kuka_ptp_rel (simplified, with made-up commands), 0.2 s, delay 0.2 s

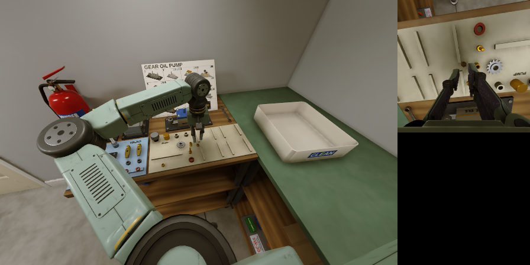R joints -40 101 80 113 76 95 117, 646 -137 66, 1 0 -100, 20 98 0, 19. Torso joints 598. Camera 235 -23 511, 68 -20 -70, -28 -96 0

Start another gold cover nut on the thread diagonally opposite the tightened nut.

PTP_REL {A1 0.01, A2 -0.21, A3 0.20, A4 0.12, A5 0.25, A6 -0.12, A7 0.44}
